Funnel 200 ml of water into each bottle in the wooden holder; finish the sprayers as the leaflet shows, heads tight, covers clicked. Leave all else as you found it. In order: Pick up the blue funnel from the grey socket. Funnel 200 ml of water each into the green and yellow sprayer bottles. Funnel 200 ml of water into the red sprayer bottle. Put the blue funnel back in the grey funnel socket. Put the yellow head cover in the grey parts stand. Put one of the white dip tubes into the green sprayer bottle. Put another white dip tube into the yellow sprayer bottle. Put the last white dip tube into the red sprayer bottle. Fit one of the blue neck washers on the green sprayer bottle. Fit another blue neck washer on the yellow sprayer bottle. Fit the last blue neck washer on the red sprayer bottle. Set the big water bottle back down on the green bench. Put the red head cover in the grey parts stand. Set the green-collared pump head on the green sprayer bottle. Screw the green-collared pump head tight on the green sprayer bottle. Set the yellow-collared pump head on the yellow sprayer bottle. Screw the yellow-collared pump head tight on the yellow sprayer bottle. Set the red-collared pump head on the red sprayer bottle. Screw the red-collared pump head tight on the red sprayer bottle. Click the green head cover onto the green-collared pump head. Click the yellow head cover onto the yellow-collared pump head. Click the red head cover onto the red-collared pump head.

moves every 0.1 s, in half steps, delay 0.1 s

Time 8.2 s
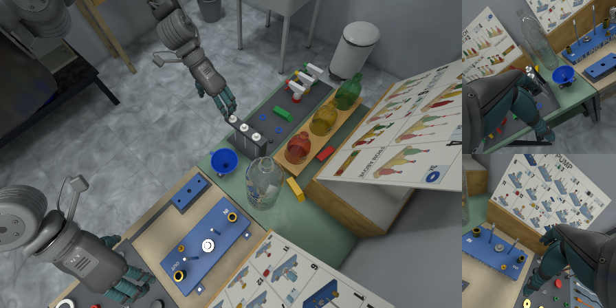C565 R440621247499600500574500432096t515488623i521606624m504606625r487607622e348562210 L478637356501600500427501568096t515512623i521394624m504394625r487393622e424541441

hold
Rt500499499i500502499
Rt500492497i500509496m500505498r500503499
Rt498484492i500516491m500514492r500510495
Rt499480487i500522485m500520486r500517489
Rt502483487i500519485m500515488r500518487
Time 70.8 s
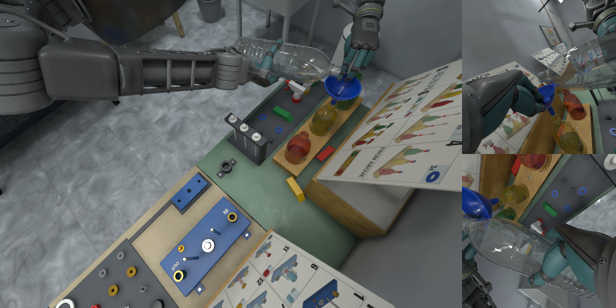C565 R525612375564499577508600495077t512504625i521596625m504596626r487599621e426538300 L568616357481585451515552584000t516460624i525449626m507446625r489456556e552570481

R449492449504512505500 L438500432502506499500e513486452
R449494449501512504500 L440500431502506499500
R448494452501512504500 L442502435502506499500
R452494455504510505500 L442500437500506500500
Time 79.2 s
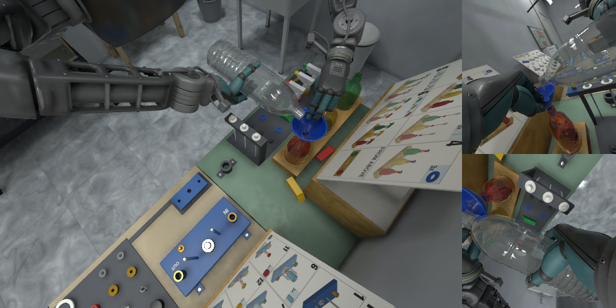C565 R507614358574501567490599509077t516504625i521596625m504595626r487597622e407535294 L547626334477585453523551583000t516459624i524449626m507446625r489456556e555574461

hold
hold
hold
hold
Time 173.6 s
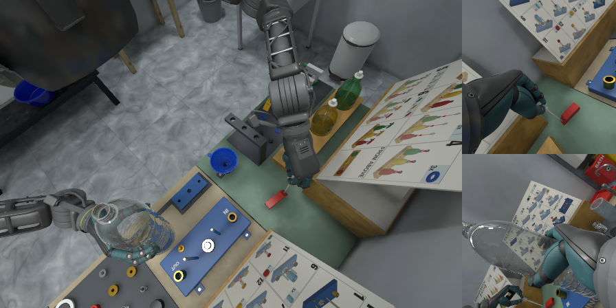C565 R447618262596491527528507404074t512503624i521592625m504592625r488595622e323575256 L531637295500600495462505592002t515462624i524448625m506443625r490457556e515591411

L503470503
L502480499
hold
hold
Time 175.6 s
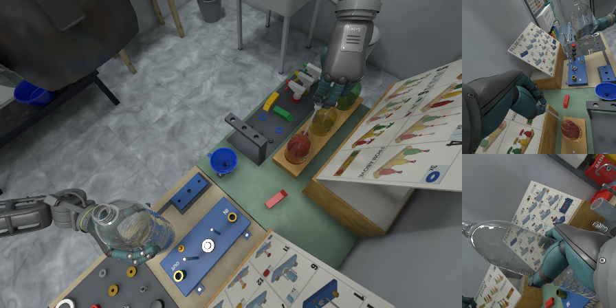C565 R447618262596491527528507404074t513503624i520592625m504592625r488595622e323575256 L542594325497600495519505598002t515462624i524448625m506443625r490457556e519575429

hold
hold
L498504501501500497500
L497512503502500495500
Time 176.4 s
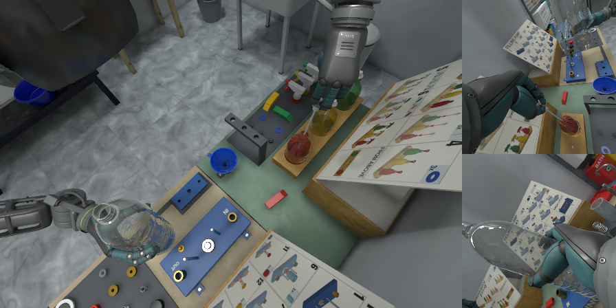C565 R447618262596491527528507404074t512503624i520592625m504592625r488595622e323575256 L542600326499600496519504598002t515462624i524448625m506443625r490457556e519577431

L499580498
L500596500e494526511
L500596500
L500580500
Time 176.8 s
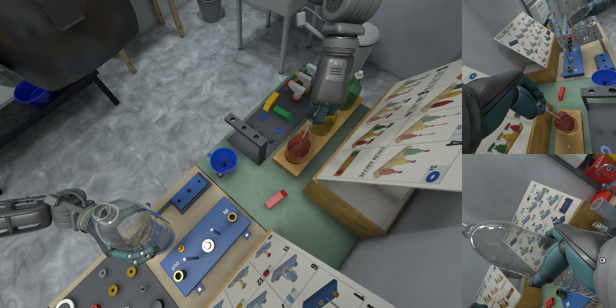C565 R447618262596491527528507404074t512503624i520592625m504592625r488595622e323575256 L542617326499600496519504598002t515462624i524448625m506443625r490457556e517583433

L499560498
L499546498
L502536499
L502532499
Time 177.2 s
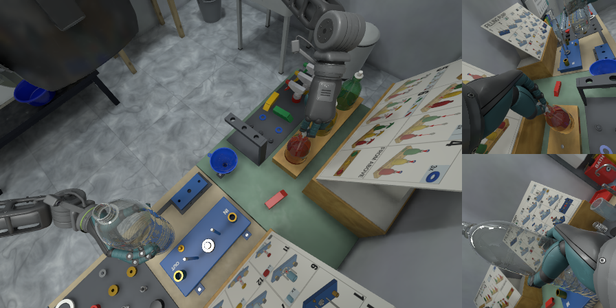C565 R447618262596491527528507404074t512503624i520592625m504592625r488595622e323575256 L542629325499600496519504598002t515462624i524448625m506443625r490457556e516587433

L500520500
hold
hold
hold
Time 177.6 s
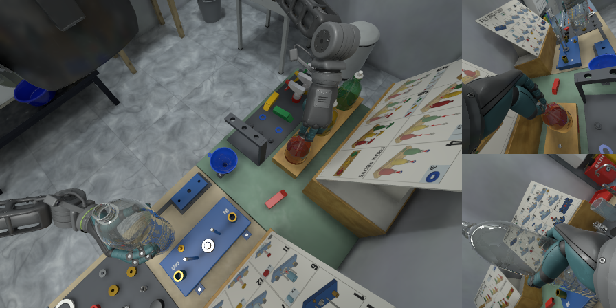C565 R447618262596491527528507404074t512503624i520592625m504592625r488595622e323575256 L542633326499600496519504598002t515462624i524448625m506443625r490457556e516588433

Rt503523499i501485500r499497500
Lt499491497i499501500m500508496
Lt500497499i500501500m500503499
L502498499t500501500i500499500m500499500
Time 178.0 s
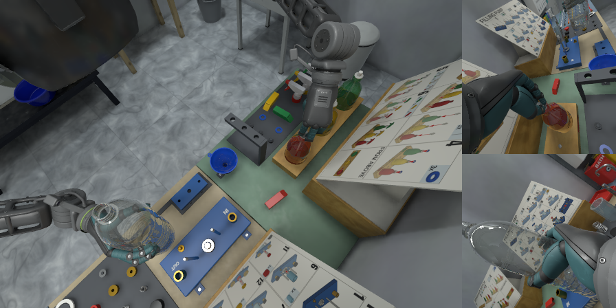C565 R447618262596491527528507404074t513503624i521591625m504592625r488594621e323575256 L542633326499600496519504598002t515462624i524448625m506443625r490457556e516588433

L502496499t500503500i500497500m500497500
L500494500t500505500i500494500m500495500
L500480500t500509500i501486500m500491500r500502504
L500466500t500507500i500488500m500493500r500501505
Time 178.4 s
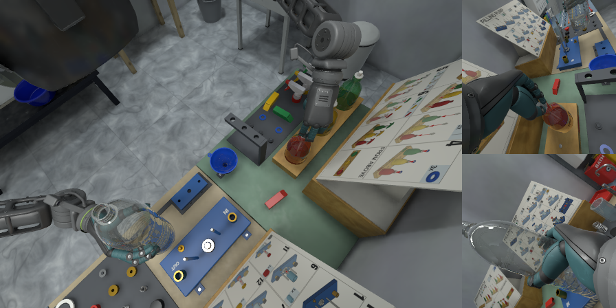C565 R447618262596491527528507404074t513503624i521591625m504592625r488594621e323575256 L542632326499600496519504598008t515465624i524445625m506440625r490457556e516587433

L500460500i500493500m500497500r500501505
L500466500r500501505
L499478498r500501505
Lr500501504
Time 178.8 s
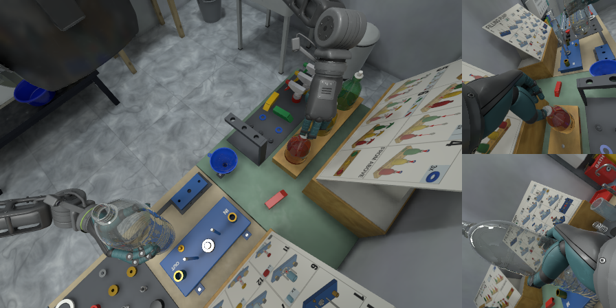C565 R447618262596491527528507404074t513503624i521591625m504592625r488594621e323575256 L542625326500600496519504598023t515472624i524435625m506434625r490458562e517585433

hold
L500500500
Li500500501
Rt501523499i500486501 Lt499504501i499494502m500504498
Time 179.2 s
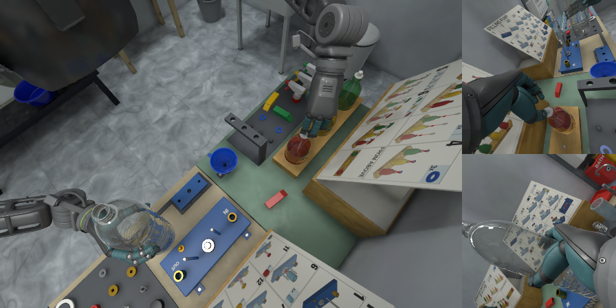C565 R447618262596491527528507404074t513503624i521591625m504592625r488594621e323575256 L542624325499600496519504598023t515472624i524435625m506434625r490459566e517585433

Lt499516503i497481503m499516486
Lt500530501i494468500m499520469
Lt500534498i495467497m500518460
Lt501526497i494478496m501508468
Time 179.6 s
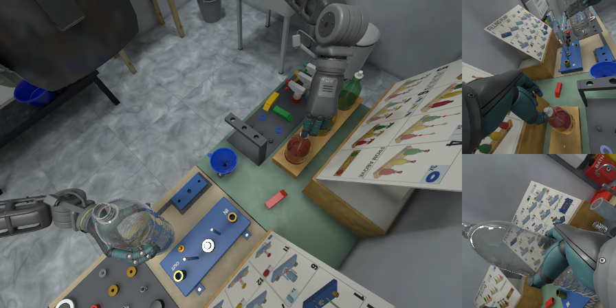C565 R447618262596491527528507404074t512503624i521592625m504592625r488595621e323575256 L542624326499600496519504598046t515493626i520410628m505453603r490459566e517585433

Li496490497m501501480
hold
Lm500499496
Lm500500498
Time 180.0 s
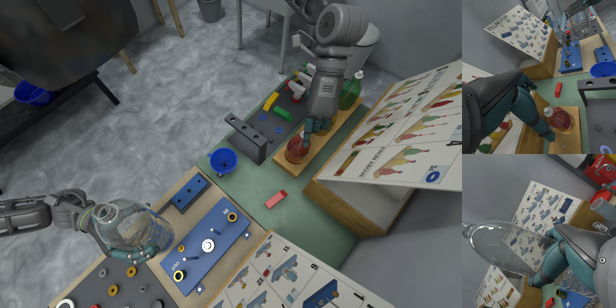C565 R447618262596491527528507404074t512503624i521592625m504592625r488595621e323575256 L542624326499600496519504598071t515512623i516395624m506457576r490459566e517585433

Lm500500499
hold
hold
hold
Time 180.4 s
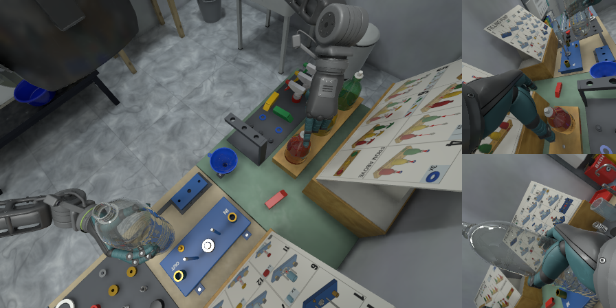C565 R447618262596491527528507404074t512503624i521592625m504592625r488595621e323575256 L542624326499600496519504598071t515512623i515396624m506456574r490459566e517585433

hold
hold
hold
hold
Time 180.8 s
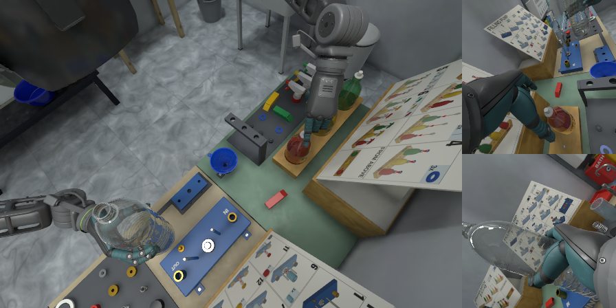C565 R447618262596491527528507404074t512503624i521592625m504592625r488595621e323575256 L542624326499600496519504598071t515512623i515396624m506456574r490459566e517585433

hold
hold
hold
Rt503523500
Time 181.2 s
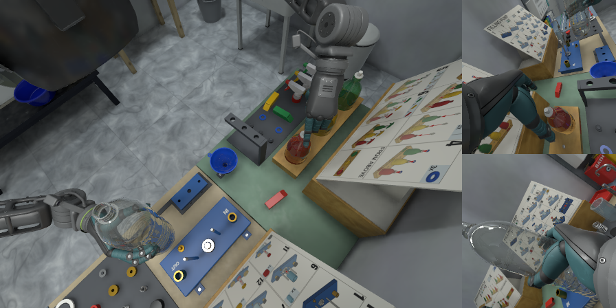C565 R447618262596491527528507404074t512503624i521592625m504592625r488595621e323575256 L542624326499600496519504598071t515512623i515396624m506456574r490459566e517585433

hold
hold
hold
hold
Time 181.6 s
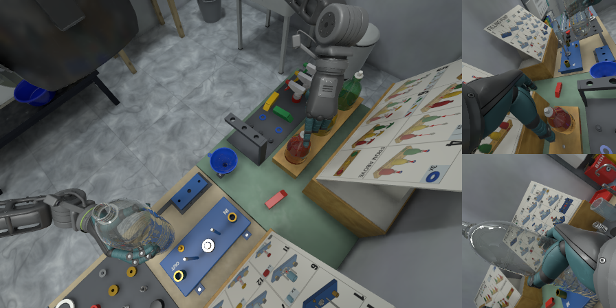C565 R447618262596491527528507404074t512503624i521592625m504592625r488594621e323575256 L542624326499600496519504598071t515512623i515396624m506456574r490459566e517585433

hold
hold
hold
hold
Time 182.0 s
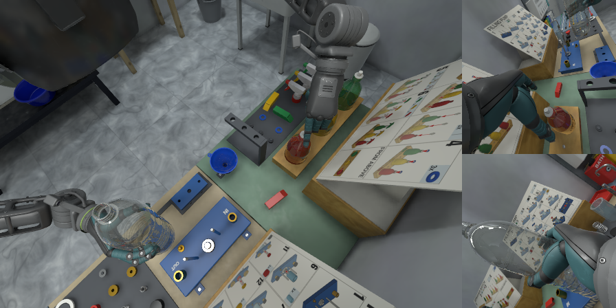C565 R447618262596491527528507404074t512503624i521592625m504592625r488594621e323575256 L542624326499600496519504598071t515512623i515396624m506456574r490459566e517585433

hold
hold
hold
hold
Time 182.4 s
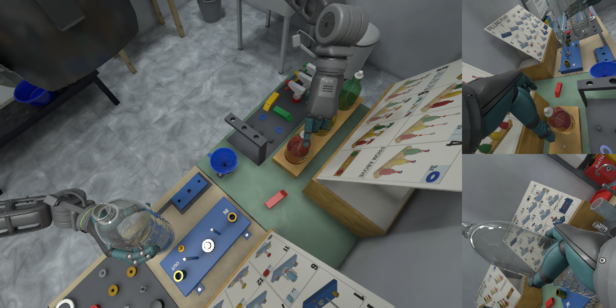C565 R447618262596491527528507404074t512503624i521592625m504592625r488594621e323575256 L542624326499600496519504598071t515512623i515396624m506456574r490459566e517585433

hold
hold
hold
L493518514500498500500t500487502i500507501
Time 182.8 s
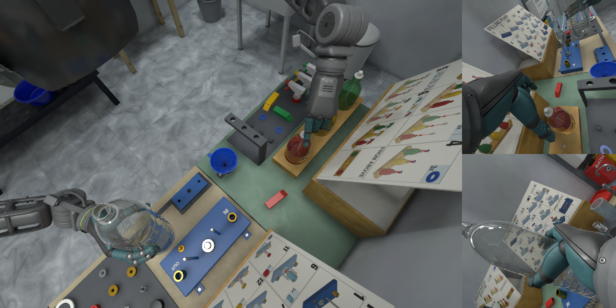C565 R447618262596491527528507404074t512503624i521592625m504592625r488594621e323575256 L542624326499600496519504598071t515512623i515396624m506456574r490459566e517585433

L482538531502494499500t500483500i500512501
L469562551502490499500t500483497i500512501
L462572560502488499500t500488491i500507499e481496572
L460582568502488499500t501488484i500508490
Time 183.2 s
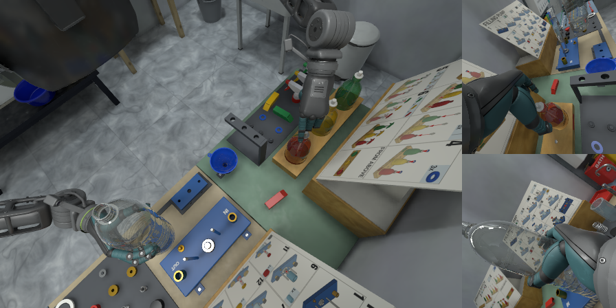C565 R447618262596491527528507404074t512503624i521592625m504592625r488594621e323575256 L539631331500600497515503599049t516496623i515408626m506456574r490459566e515586440

L460584568502488499500t501490486i500510485
L469592564503486501500t501489490i501510483
L482598557503486501500t499497497i501509490
L497602546503488501500t500496499i501503496
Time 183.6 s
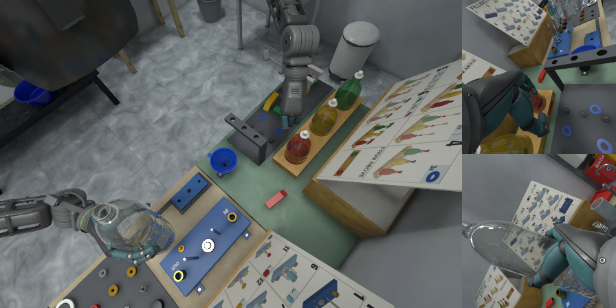C565 R447618262596491527528507404074t512503624i521592625m504592625r488594621e323575256 L531648345501600498506501600030t517483607i516420612m506456574r490459566e510585454

L508600536502490499500i500503499
L508584520502492499500t500499499
L505560507t500498500i500504499m500500498r500500499
L503532501t499501500i500501500m500500499r500501500
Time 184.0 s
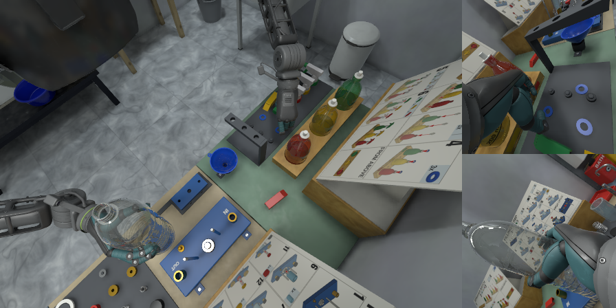C565 R447618262596491527528507404074t512503624i521592625m504592625r488594621e323575256 L532670353500600500498500600024t517479606i516425608m506456574r490459566e508590456

Lt500498500i501504499m500500498r500500499
Lt500501500i500501500m500500501r500500501
Lt501497499i501504499m500500499r500500499
Lt501500500i500499501m500500502r500500501
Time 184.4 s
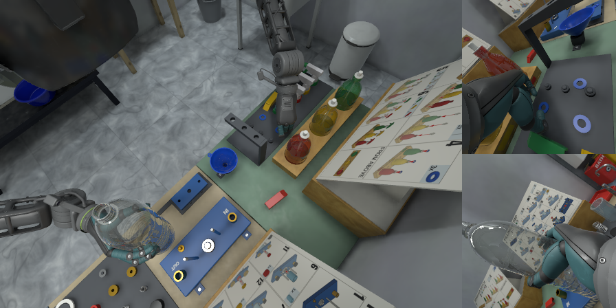C565 R447618262596491527528507404074t512503624i521592625m504592625r488594621e323575256 L532672353501600500498500600021t516479606i517429607m506456573r490460565e508591456

Lm500500501
L499508498t500501501
L497524497
L497532497
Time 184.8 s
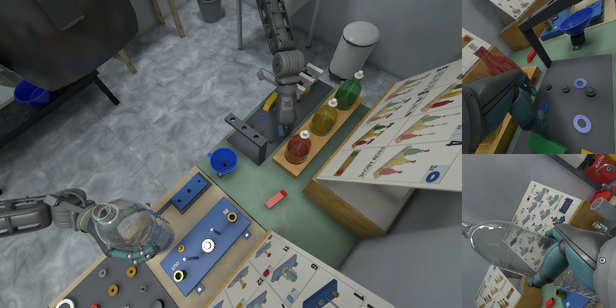C565 R447618262596491527528507404074t512503624i521592625m504592625r488594621e323575256 L532673353501600500498500600021t517478606i517428608m506456574r490460566e508592455

L497528499498500501500
L500518500
L502512499
L501508497
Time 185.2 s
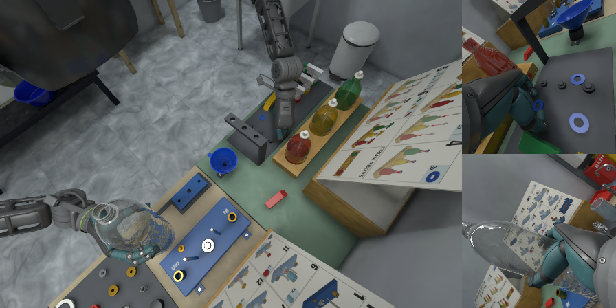C565 R447618262596491527528507404074t512503624i521592625m504592625r488594621e323575256 L531678352500600499498501600021t517478607i517428608m506456574r490460566e507594454

L500506500
Rt501524499r501497501 Li499499501
hold
Li499498501
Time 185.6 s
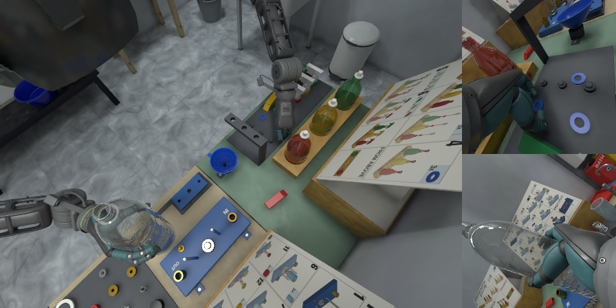C565 R447618262596491527528507404074t512503624i521592625m504592625r488595622e323575256 L532679352501600499498501600021t517478606i517429607m506456574r490460566e507594454

Rr500498500
hold
Lt500495500i500504501
L500502500
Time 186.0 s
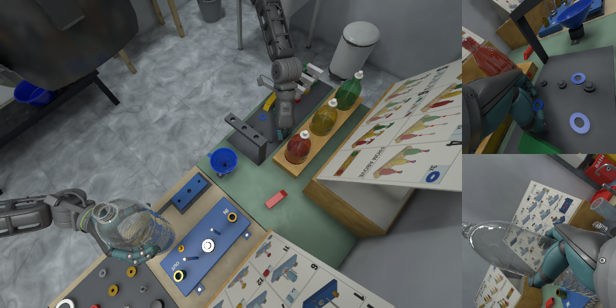C565 R447618262596491527528507404074t512503624i521592625m504592625r488595622e323575256 L532679352501600499498501600021t517478606i517428607m506456574r490460566e507594454

hold
Rt503523499 L499502503i501505500
Lt501499500i501505500
Lt500503500
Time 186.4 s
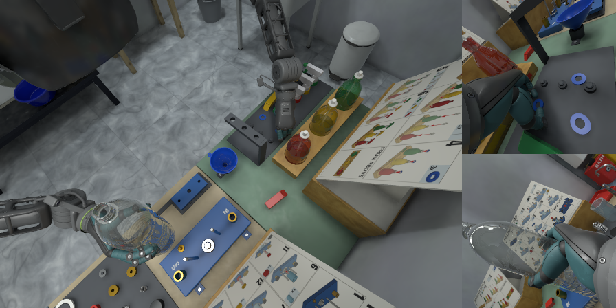C565 R447618262596491527528507404074t512503624i521592625m504592625r488595622e323575256 L532679352500600499498501600013t517473606i518434607m506456574r490460566e507594454

Li500504500
Li500504500
Li500504501
L500502500i500504501
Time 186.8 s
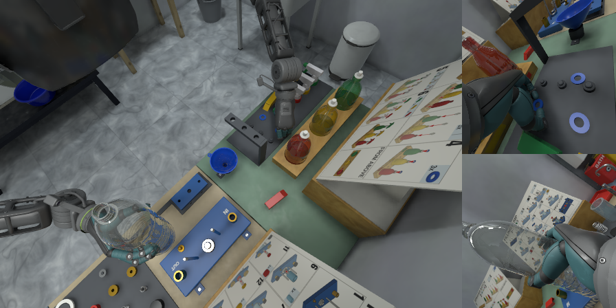C565 R447618262596491527528507404074t512503624i521592625m504592625r488595622e323575256 L531679352500600499498501600013t517476606i518439607m506456574r490460566e507594454

Li500504500
Li501505500
Lt500498500i500501500
Lt500496499i500503498m500500498r500500498
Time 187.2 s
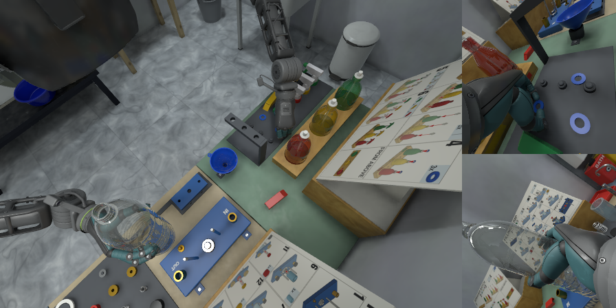C565 R447618262596491527528507404074t512503624i521592625m504592625r488595622e323575256 L532678352501600499498501600013t517477606i518441608m506456574r490460566e507594454

Lt500495499i500503498m500500497r500500497
Lm500500497
Lm500500497r500500497
Lt500498499i501505498m500500497r500500497
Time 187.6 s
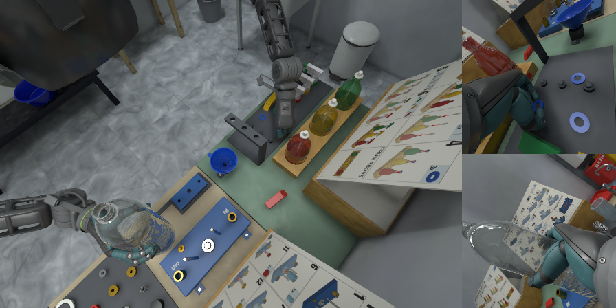C565 R447618262596491527528507404074t512503624i521592625m504592625r488595622e323575256 L532678352501600499498501600012t517474607i518439608m506456571r490460563e507594454

hold
L500496500m500500497r500500497
L500486500
L500472500m500500497r500499498
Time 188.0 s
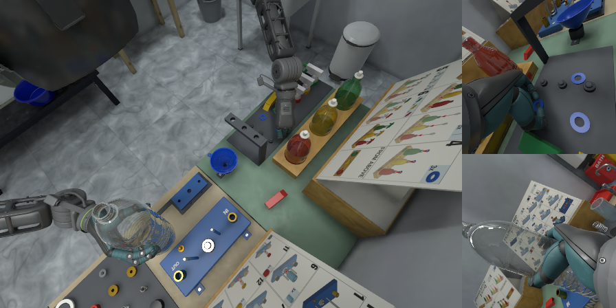C565 R447618262596491527528507404074t512503624i521592625m504592625r488595622e323575256 L532678352500600500498500600012t518474607i518439608m506456568r490460560e507593455

Rt504523500 L502458499500500500500
L510444504
L521430515t499498498m500499499r500499499
L540424529500502500500
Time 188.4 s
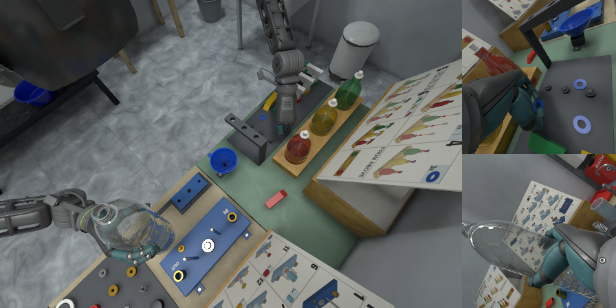C565 R447618262596491527528507404074t513503624i521592625m504592625r488595622e323575256 L533669353501600500498500600012t518474607i518439608m506456565r490459558e507588458

L556428544
L572434547500504500500
L581438541
Rt502524499 L584442533501504502500
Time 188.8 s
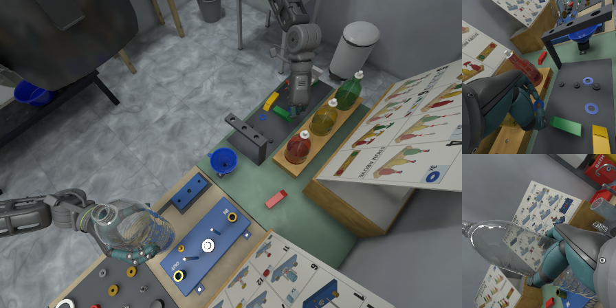C565 R447618262596491527528507404074t513503624i521592625m504592625r488595622e323575256 L545654362501600500500500600012t517474607i518439608m506455565r490458557e507582462

L589444529
L592446526500504500500
L593448523
L593448523500502500500
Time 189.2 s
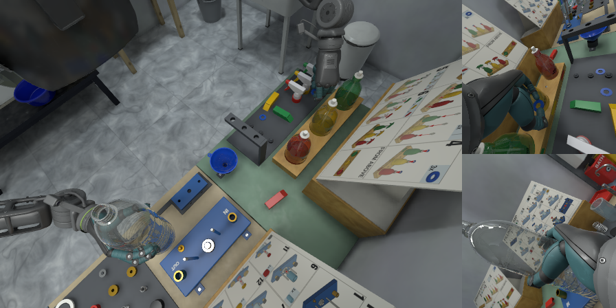C565 R447618262596491527528507404074t513503624i521592625m504592625r488595622e323575256 L563643368500600499502501600012t517474607i518439608m506455565r490458557e509582458

L593446523500502500500e524498452
L591448524
L589450523502502499500
Rt501523499r499498500 L572468519502502499500
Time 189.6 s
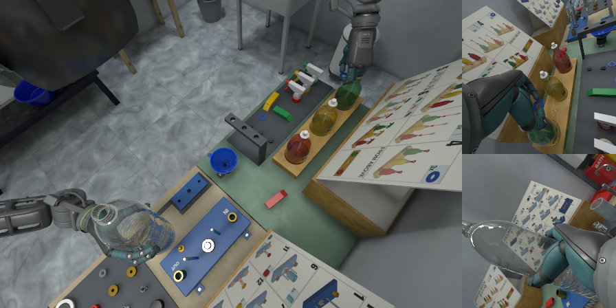C565 R447618262596491527528507404074t513503624i521592625m504592625r488595622e323575256 L582632373500600499504501600012t517474607i518439609m506455565r490458557e514581447

L548492511
L524510507
hold
L503504501
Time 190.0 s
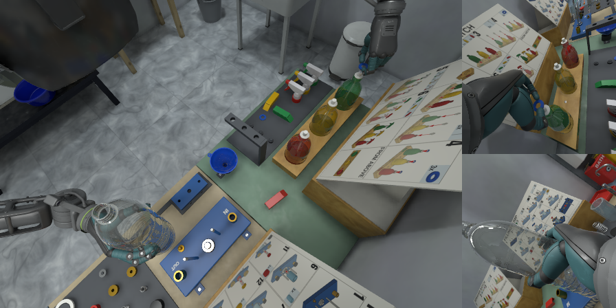C565 R447618262596491527528507404074t512503624i521592625m504592625r487595622e323575256 L590630375500600499505501600012t517474607i518439609m506455565r490458557e516581441

hold
hold
hold
L499504496497502503500
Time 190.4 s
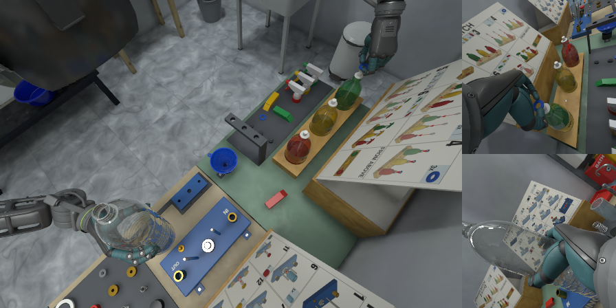C565 R447618262596491527528507404074t512503624i521592625m504592625r487595622e323575256 L590630375500600500504500600012t517474607i518439609m506455565r490458557e516582440

L498510494494502507500
L498512494496500506500
L499512498
L500512500
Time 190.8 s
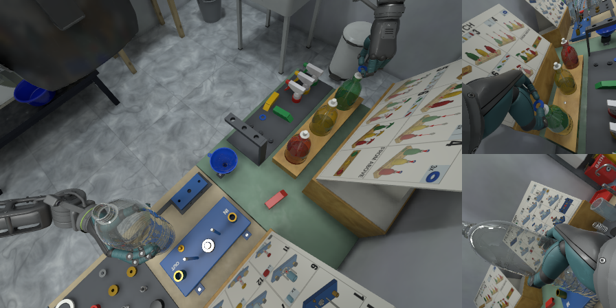C565 R447618262596491527528507404074t512503624i521592625m504592625r487595622e323575256 L590632375497600497505503600012t517474607i518439609m506455565r490458557e516583438

L500514500
L500514500
L499514498
L499514498
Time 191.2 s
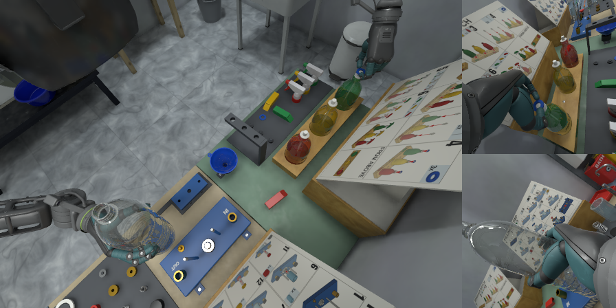C565 R447618262596491527528507404074t512503624i521592625m504592625r487595622e323575256 L590635375497600497505503600012t517474607i518439609m506455565r490458557e516584438

L500514500
L500510500t498499498i501506497
hold
hold
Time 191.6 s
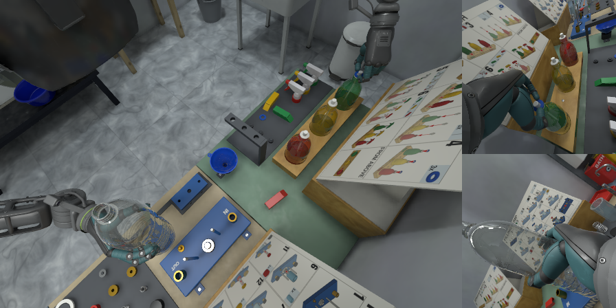C565 R447618262596491527528507404074t512503624i521592625m504592625r487595622e323575256 L590637375497600497505503600012t517474607i518439608m506455565r490458557e516585438

hold
Lt500499500i501503499
L500498500t501500500i500500501
L500496500t500502500i500498500
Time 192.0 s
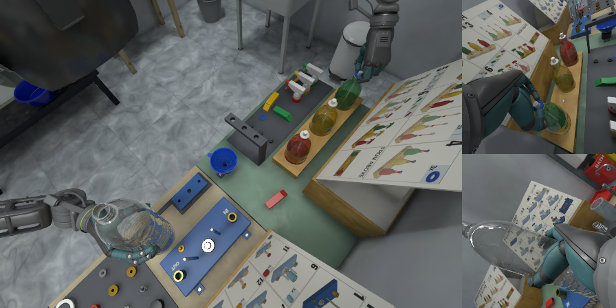C565 R447618262596491527528507404074t512503624i521592625m504592625r487595622e323575256 L590637375497600497505503600013t516475607i518440608m506455565r490458557e516585438

L500492500t499505500i499495500
L500474500t499507500i498488499m500501502r500501502
L494460500t500502500m500501505r500501505
L466476496499494498500i499493499m500500506r500502506
